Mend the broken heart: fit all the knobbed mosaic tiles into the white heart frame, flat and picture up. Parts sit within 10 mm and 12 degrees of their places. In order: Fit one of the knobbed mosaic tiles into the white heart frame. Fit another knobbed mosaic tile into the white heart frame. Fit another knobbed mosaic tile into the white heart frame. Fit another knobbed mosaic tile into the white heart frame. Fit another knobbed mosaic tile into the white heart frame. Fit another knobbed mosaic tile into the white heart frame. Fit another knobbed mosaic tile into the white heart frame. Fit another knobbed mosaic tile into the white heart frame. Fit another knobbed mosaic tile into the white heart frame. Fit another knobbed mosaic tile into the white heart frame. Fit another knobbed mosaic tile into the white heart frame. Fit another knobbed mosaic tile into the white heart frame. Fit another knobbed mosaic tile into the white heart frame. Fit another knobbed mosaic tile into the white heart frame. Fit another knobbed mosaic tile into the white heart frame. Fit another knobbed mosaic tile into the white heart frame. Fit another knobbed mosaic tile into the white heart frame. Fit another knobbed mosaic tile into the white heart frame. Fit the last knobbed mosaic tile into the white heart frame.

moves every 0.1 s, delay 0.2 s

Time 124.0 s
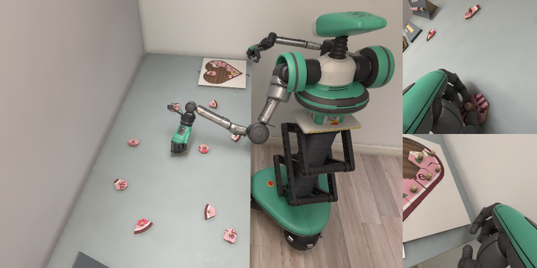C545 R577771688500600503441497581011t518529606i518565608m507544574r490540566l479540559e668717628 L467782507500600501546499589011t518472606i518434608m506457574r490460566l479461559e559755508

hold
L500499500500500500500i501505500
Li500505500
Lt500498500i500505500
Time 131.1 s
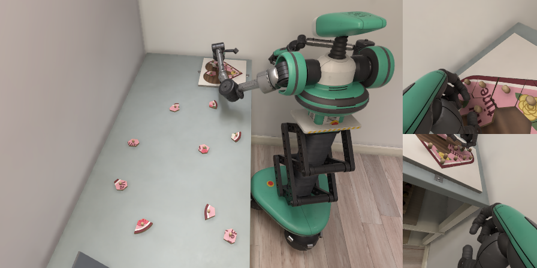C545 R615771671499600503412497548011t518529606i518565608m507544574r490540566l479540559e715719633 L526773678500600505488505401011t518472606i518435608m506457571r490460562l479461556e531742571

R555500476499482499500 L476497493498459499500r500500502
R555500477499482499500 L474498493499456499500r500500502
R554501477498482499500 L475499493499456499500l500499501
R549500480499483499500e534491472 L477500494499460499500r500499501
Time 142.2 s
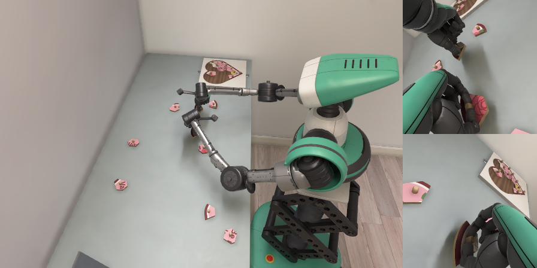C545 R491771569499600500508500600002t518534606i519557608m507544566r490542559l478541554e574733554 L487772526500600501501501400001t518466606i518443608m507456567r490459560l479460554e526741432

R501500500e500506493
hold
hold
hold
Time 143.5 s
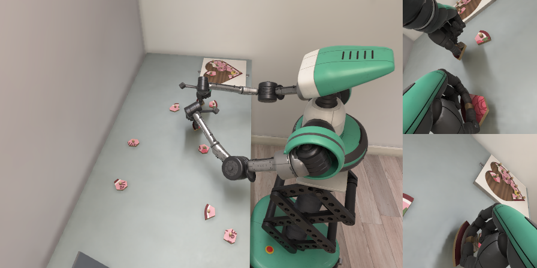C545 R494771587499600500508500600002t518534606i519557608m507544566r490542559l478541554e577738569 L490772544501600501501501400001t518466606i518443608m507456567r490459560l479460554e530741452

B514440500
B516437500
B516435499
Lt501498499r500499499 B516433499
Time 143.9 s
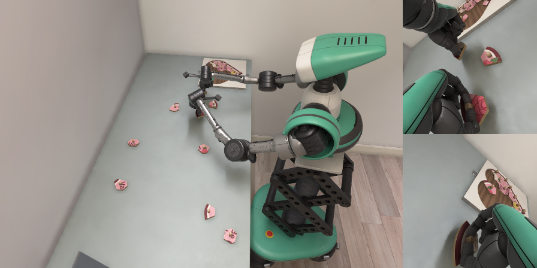C545 R498771609499600500508500600002t518534606i519557608m507544566r490542559l478541554e581738589 L493772566501600501501501400001t518466606i518443608m507456567r490459560l479460554e533741471

B517432500
B517431500
B516432499
B516435499
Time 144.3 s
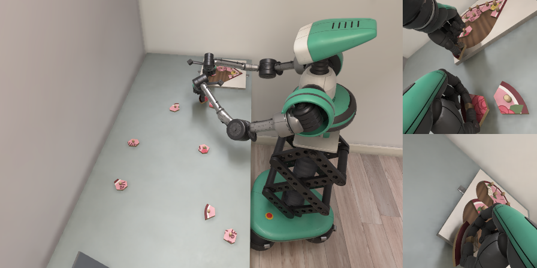C545 R503771643499600500508500600002t518534606i519557608m507544566r490542559l478541554e586738626 L498772600500600501501501400001t518466606i518443608m507456567r490458559l479460554e538741509

B515438499
B514441500
B513445500
B513450500
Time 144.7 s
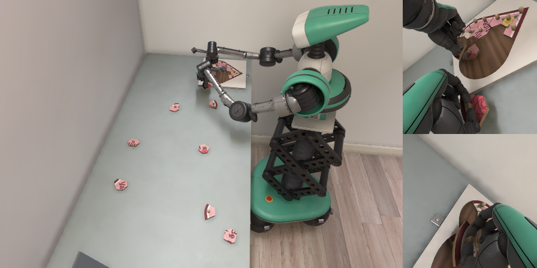C545 R507771669499600500508500600002t518534606i519557608m507544566r490542559l478541554e590738648 L503772626500600501501501400001t518466606i518443608m507456567r490458559l479460554e541741531

B511456499
B509463499
B507470500
B506477500
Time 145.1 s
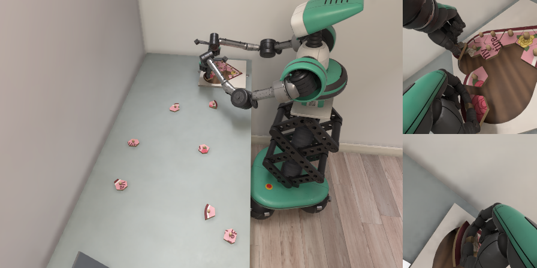C545 R511771694499600500508500600002t518534606i519557608m507544566r490542559l478541554e594738675 L506772651501600501501501400001t518466606i518443608m507456567r490458559l479460554e546741558

B504484500
B502492500
hold
hold
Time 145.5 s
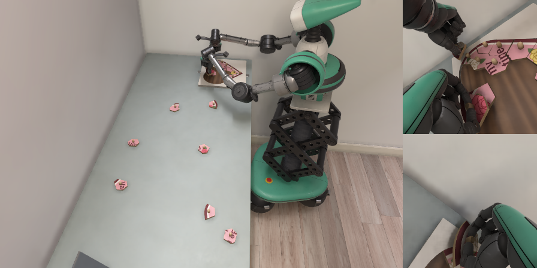C545 R513771703499600500508500600002t518534606i519557608m507544566r490542559l478541554e595738682 L508772660500600501501501400001t518466606i518443608m507456567r490458559l479460554e547741565

L497500494501501501500
L493501491501502502500
L492502490501503501500
L492504490501503501500
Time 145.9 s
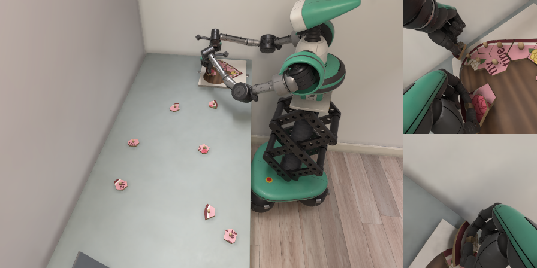C545 R513771702499600500508500600002t518534606i519557608m507544566r490542559l478541554e595738682 L507772658499600502500502400001t518466606i518443608m507456567r490458559l479460554e547741563

L495508493
L499510498
L501509500
L501506501
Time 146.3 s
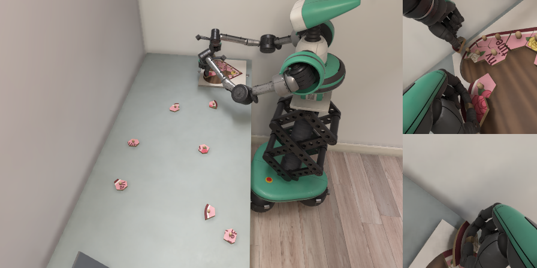C545 R513771703499600500508500600002t518534606i519557608m507544566r490542559l478541554e595738682 L504775655498600503496503400001t518466606i518443608m507456567r490458559l479460554e547742562

L500502500
hold
hold
L501500501
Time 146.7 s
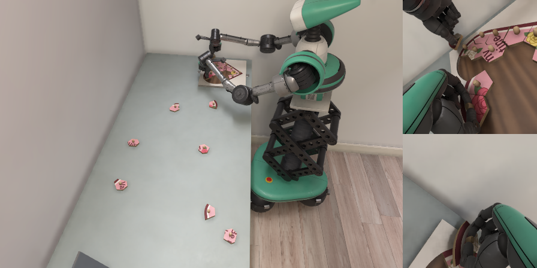C545 R513771703499600500508500600002t518534606i519557608m507544566r490542559l478541554e595738682 L504777655498600503496503400001t518466606i518443608m507456567r490458559l479460554e547743562

L501502502501501501500
L500504501
L500504500
L500504501
L499504502
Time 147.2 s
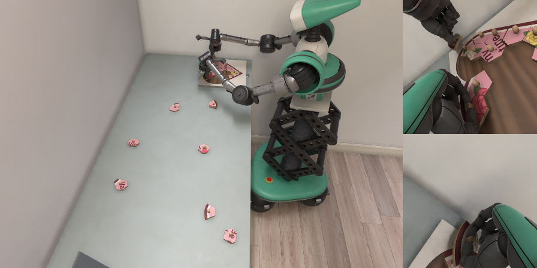C545 R513771703499600500508500600002t518534606i519557608m507544566r490542559l478541554e595738682 L504778656498600504495504400001t518466606i518443608m507456567r490458559l479460554e547743562

L499504502
L499503502500501500500
L499502501
hold
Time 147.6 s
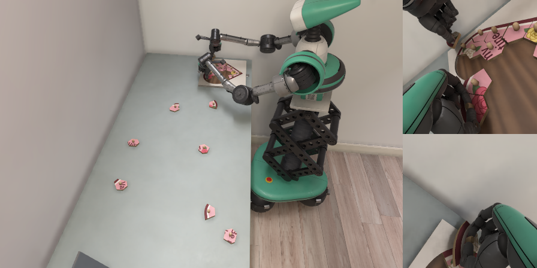C545 R513771703499600500508500600002t518534606i519557608m507544566r490542559l478541554e595738682 L504780657498600504495504400001t518466606i518443608m507456567r490458559l479460554e548743563

hold
Lt500499500
L500501499500500501500i500501500
Lt500501500i500499500
L500500500499500500500t500502500i500499500
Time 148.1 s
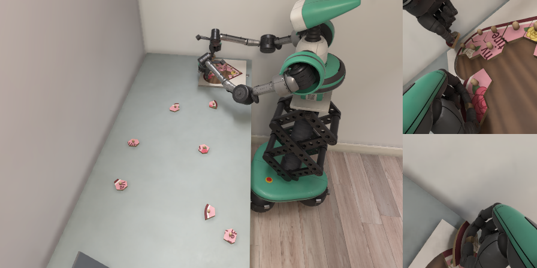C545 R513771703499600500508500600002t518534606i519557608m507544566r490542559l478541554e595738682 L504780657497600504495504400001t519466606i518443608m507456567r490458559l479460554e548743563

L500496500499500499500t500503501i500498500
L500490499t500503501i500497500
L499483498501499500500t500505501i499493500m500500501r500500501l500500501
R500499499 L496479494500497500500t499503500m500500504r500500502l500500502
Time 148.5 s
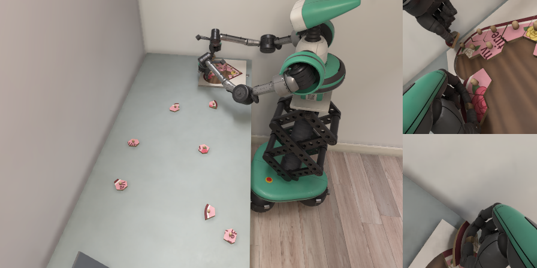C545 R513771703499600500508500600002t518534606i519557608m507544566r490542559l478541554e595738682 L504780657498600503495503400005t519468606i518441608m507456567r490458559l479460554e547742563

R499499495500502500500 L490480483500493500500t499501500m500500505r500499503l500500503
R498500489500504500500 L484485471500489499500t499499499m500500505r500499503
R497500481501506500500 L476491458499483499500r500500502
R495500475501507499500 L470493450499479499500m500500502r500500502l500500502
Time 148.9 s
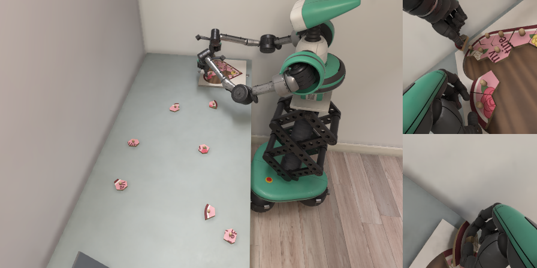C545 R512771702499600500510500599002t518534606i519557608m507544566r490542559l478541554e594738681 L500771652497600503502503400011t518472607i517435608m507456571r490458562l478460556e545742557

R495500474501508499500 L469495447500478499500
R495500476501508499500 L468496446500478499500r500501501
R496501481501506499500 L468496446499478499500r500501501l501501501
R497502486501504500500 L469496448499478499500
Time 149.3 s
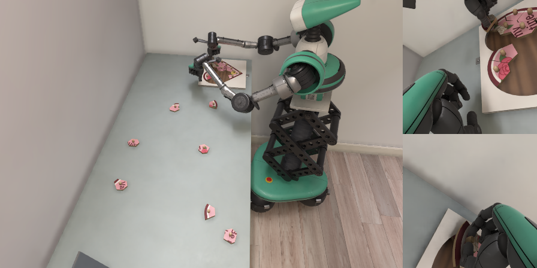C545 R510771691500600501521499598002t518534606i519557608m507544566r490542559l478541554e589736672 L488769630498600502533503406010t517471606i517435608m507457574r490458564l478460558e545744541

R499502492500503500500 L472497453499480499500r500501501
R500502497 L476497459499483499500
L483497470500488499500r500501501
R500500500 L489498481500492500500
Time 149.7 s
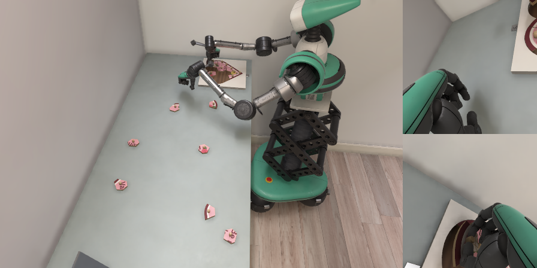C545 R509772686501600502527497596002t518534606i519557608m507544566r490542559l478541554e587735669 L476768610499600501558501419010t517471606i517435608m507457574r490459565l479461559e546743533

L495499491
hold
L500500500
hold
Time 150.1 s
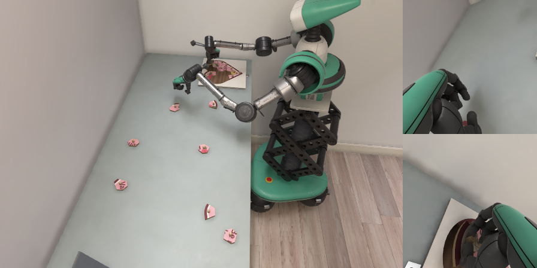C545 R509772686501600502527498596002t518534606i519557608m507544566r490542559l478541554e587735669 L470767601500600501568501427010t517471606i517435608m507457574r490460566l479461559e546743529

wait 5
R498505501
R496511502499500500500
R497512501
R499509500
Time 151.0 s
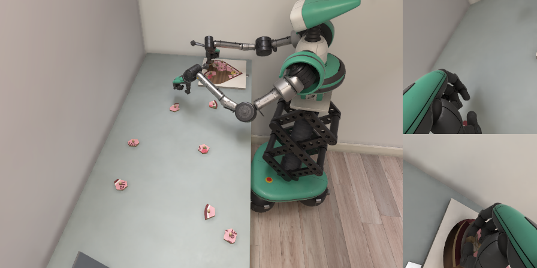C545 R509774686501600502527498596002t518534606i519557608m507544566r490542559l478541554e586734668 L470767601500600501568501427010t517471606i517435608m507457574r490460566l479461559e546743529

hold
hold
hold
R500501499
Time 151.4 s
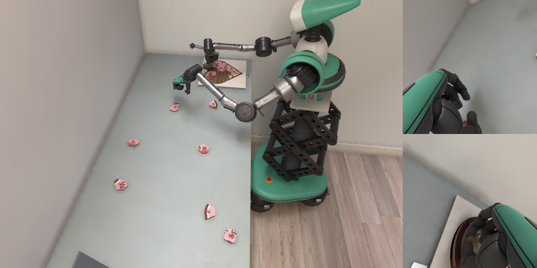C545 R508777687501600501527499596002t518534606i519557608m507544566r490542559l478541554e586735667 L470767601500600501568501427010t517471606i517435608m507457574r490460566l479461559e546743529

hold
R500502499
R500503500
R500505501500501500500
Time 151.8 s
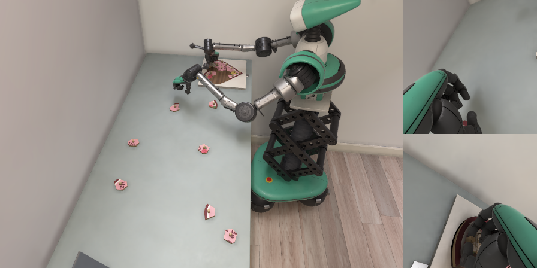C545 R508778686501600501527499596002t518534606i519557608m507544566r490542559l478541554e586735667 L470767601500600501568501427010t517471606i517435608m507457574r490460566l479461559e546743529

R500505502500502500500
R500504502
R500503501500501500500
R500502501500501500500
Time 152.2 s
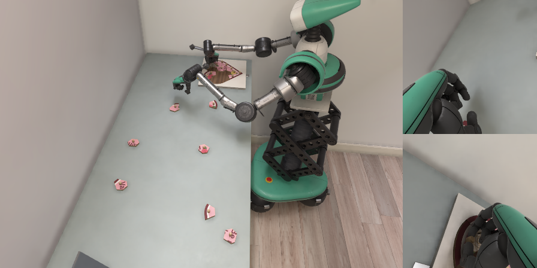C545 R508780687501600501529499596002t518534606i519557608m507544566r490542559l478541554e586735666 L470767601500600501568501427010t517471606i517435608m507457574r490460566l479461559e546743529

R500500500
hold
hold
Rt501502499i500498499 L498500499500492500500
R501500500500500501500t500501500i500499500 L497500497500484500500
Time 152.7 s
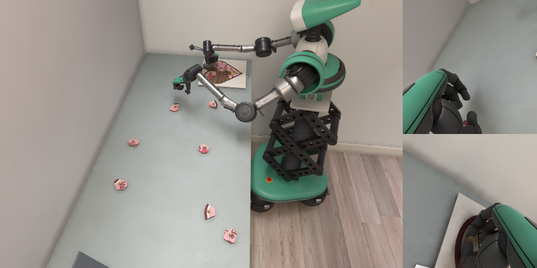C545 R508780687501600501530499596001t518534606i519557608m507544566r490542559l478541554e585734666 L470767601500600501568501427010t517471606i517435608m507457574r490460566l479461559e546743529

Rt500499500i500501500 L498502495500474500500
R500499501500500499500t500498500i500501500 L501503492500465499500
R500496500t500498500i500502500 L508503491499457499500
R500491500t500497500i500503500 L515503490499453500500e505509509
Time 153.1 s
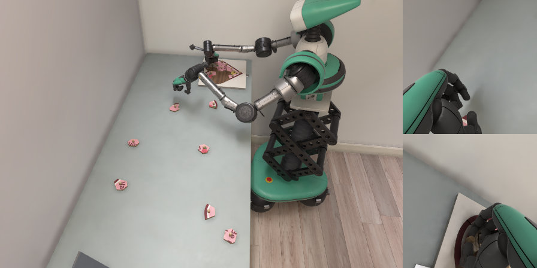C545 R508780687500600501530499596002t518534606i519558608m507544566r490542559l478541554e586735666 L469767599500600501583501445010t517471606i517435608m507457574r490460566l479461559e547744529

R500484500t500495501i500506500m500500501r500500501l500500501 L525503489499451500500
R501480500t500497500i499505500m500500504r500500502l500500502 L534503489499452500500
R501483500m500500506l500500503 L545503489499459500500
R500487500m499500506r500500502l500500502 L550501491500470500500e504504496
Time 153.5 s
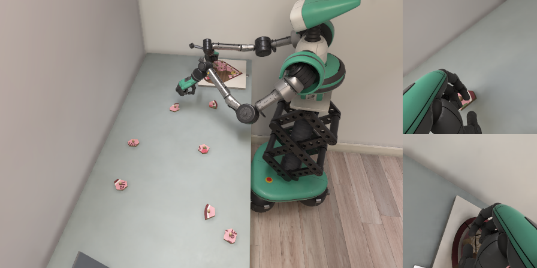C545 R508775687501600501530499596010t518529607i519563608m507544567r490542559l478541554e585733667 L477769594500600501598500519010t517471606i517435608m507457574r490460566l479461559e551750535

R500492500r500500502l500500502 L543501494500484499500e484473470
L532503492499494498500e480464465
Rm500500501r499500502 L526504491e487471473
Rl500499501 L526504495499500498500e492477480
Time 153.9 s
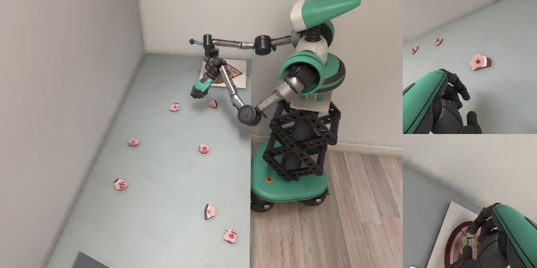C545 R508771687501600501530499596011t518528606i518565608m506544573r490542562l478541557e585732667 L496770591498600501585501553010t517471606i517435608m507457574r490460566l479461559e548744526

Rr500500502 L528505495e495480483
L529507495e497484485
Rr500499501l501500501 L523509496e498490490
Rr500499501l501500501 L513508498e499495495
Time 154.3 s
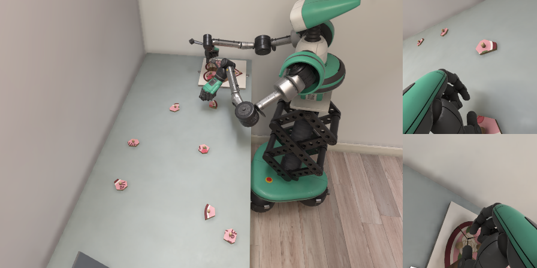C545 R508771687501600501530499596011t518528606i518565608m506543574r490542564l478540558e585732667 L507772588499600500584501554010t517471606i517435608m507457574r490460566l479461559e546736518

L505505499e500497498
R500499500r500499501l500499501
L501500500
hold
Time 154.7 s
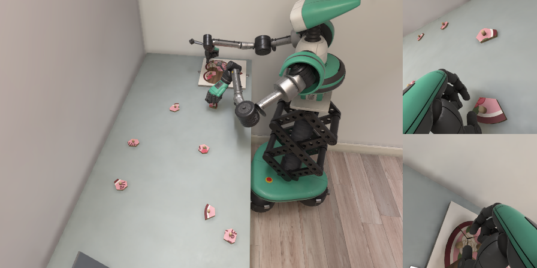C545 R508771687501600501530499596011t518528606i518565608m506543574r490541565l479540559e585732667 L512775587499600500584500554010t517471606i517435608m507457574r490460566l479461559e546734517

hold
L500504503
L499509507
L499512506
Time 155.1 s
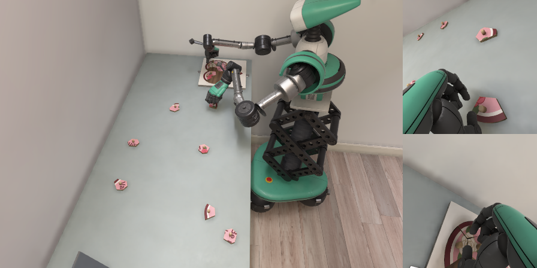C545 R508771687501600501530499596011t518528606i518565608m506543574r490540566l478539560e585732667 L513776588500600500584500554010t517471606i517435608m507457574r490460566l479461559e546734517

L499513503
L500511501
L500508500
hold
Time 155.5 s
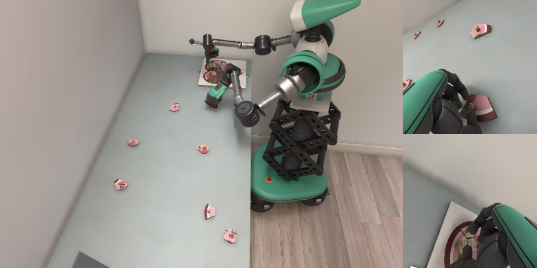C545 R508771687501600501530499596011t518528606i518565608m506543574r490540566l478539560e585732667 L512781590500600500584500554010t517471606i517435608m507457574r490460566l479461559e546737519

L500501500
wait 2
Lt500496500i500505499
L500499499499500500500t500495500
Li501505500
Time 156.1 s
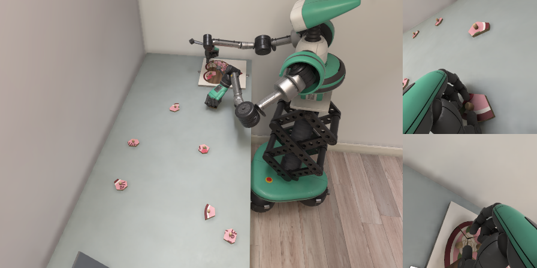C545 R508771687501600501530499596011t518528606i518565608m506543574r490540566l478539560e585732667 L512782590500600500584500554010t517471606i517435608m507457574r490460566l479461559e546737519

L500500500501500500500i500505500
Li500505500
Lt500499500i501505500
Lt500501500i500501499
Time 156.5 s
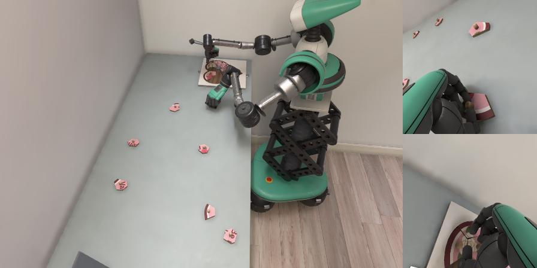C545 R508771687501600501530499596011t518528606i518565608m506543574r490540566l478539560e585732667 L512782589500600500584500554002t517466606i518441608m507457574r490460566l479461559e546737519

L500499500t501499499i501502498m500500498r500500498l500500498
L500494500m500500497r500500497
L500488500t500496499i500503499m500500497r500500497l501500497
L501482502500502500500t500497499i500503499m500500497r500500497
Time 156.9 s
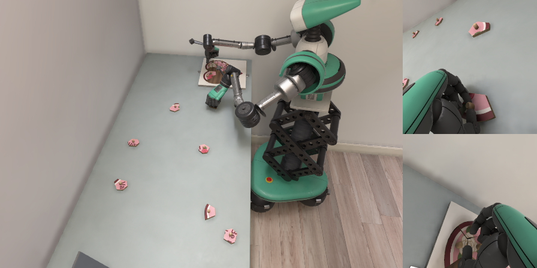C545 R508771687501600501530499596011t518528606i518565608m506543574r490540566l478539560e585732667 L512781589500600501584500554002t518466606i519443607m507456572r490460564l479461558e546737518

L500479505500505500500m500500497r500500497l501499498
L500480514500515500500m500500497l500499498
L499486523499525500500m500500497r500499498e493488501
L499492533499536501500
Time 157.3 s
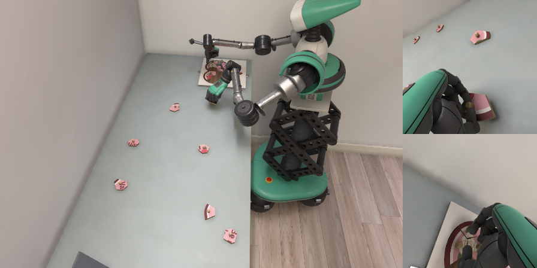C545 R508771687501600501530499596011t518528606i518565608m506543574r490540566l478539560e585732667 L512773593500600501590500544001t518466606i518443608m507456568r490460561l479460555e545734519

L498495540500544500500
L498497543501548500500
L499499543501549500500e497492500
L499500543501548501500e495492504
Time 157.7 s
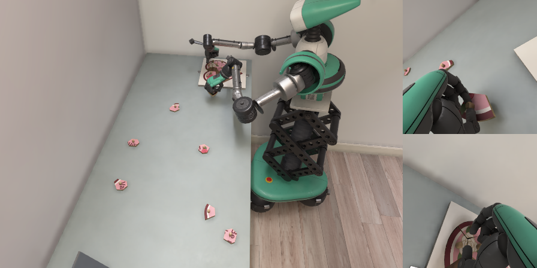C545 R508771687501600501530499596011t518528606i518565608m506543574r490540566l478539560e585732667 L511771609500600499599500484001t518466606i518443608m507456566r490459560l479460554e543730519

L498499544501548501500e494494510
L499500544501549500500e492495517
L498499543501548500500
L498499539502543500500
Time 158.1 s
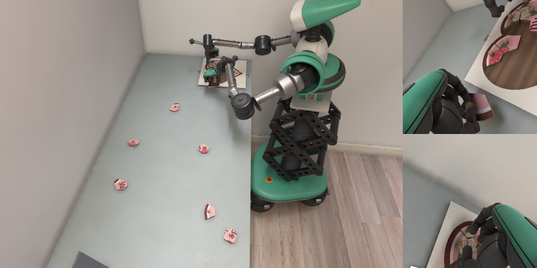C545 R508771687501600501530498596011t518528606i518565608m506543574r490540566l478539560e585732667 L511771628499600499562499422001t518466606i518443608m507456566r490459560l479460554e540727525

L498500534502537500500
L499501526502528500500
L500502518501520500500
L500502510501512500500
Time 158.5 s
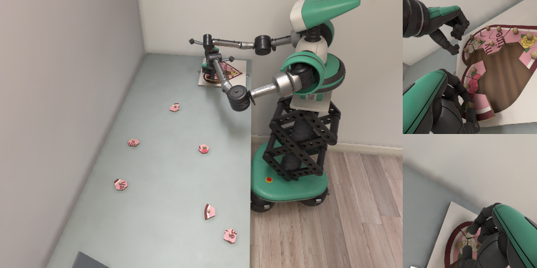C545 R508771687501600501530499596011t518528606i518565608m506543574r490540566l478539560e585732667 L510771642499600500512500401001t518466606i518443608m507456566r490459560l479460554e537727538

L500502505501506500500
hold
hold
hold
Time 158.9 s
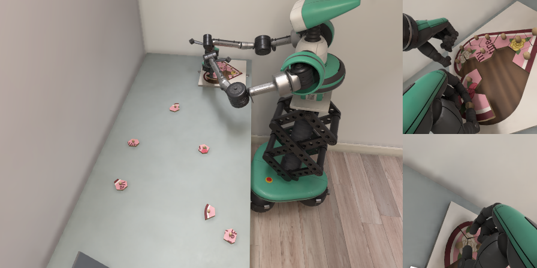C545 R508771687501600501530499596011t518528606i518565608m506543574r490540566l478539560e585732667 L510772645500600501500501400001t518466606i518443608m507456566r490459560l479460554e537727542

L500507499499498501500
L499514499498496501500
L500514499
L500510500
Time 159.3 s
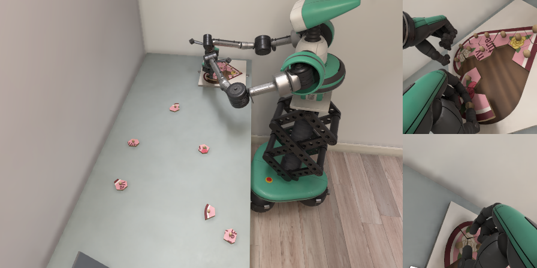C545 R508771687501600501530499596011t518528606i518565608m506543574r490540566l478539560e585732667 L510775645499600500503500400001t518466606i518443608m507456566r490459560l479460554e537728542

L500507500
L500505500
L499505499500501500500
L499505499500502500500
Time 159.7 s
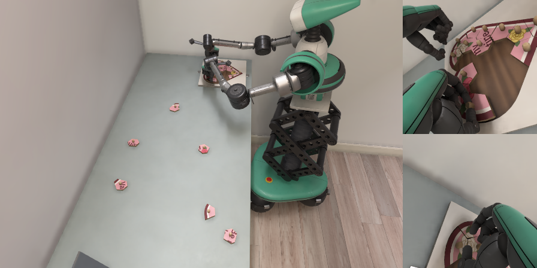C545 R508771687501600501530499596011t518528606i518565608m506543574r490540566l478539560e585732667 L510779645499600500503500400001t518466606i518443608m507456566r490459560l479460554e538729542

L499504500500502500500
L499503500
L500502500500501500500
hold
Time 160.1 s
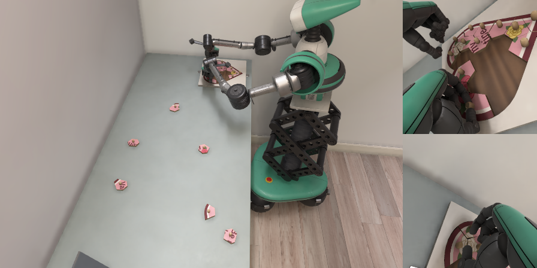C545 R508771687501600501530499596011t518528606i518565608m506543574r490540566l478539560e585732667 L509781645499600499501499400001t518466606i518443608m507456566r490459560l479460554e538730543

hold
L500500500
hold
L500500500500500501500t500499499i500502499
Lt499500500i500501500
Lt500501500i500499500
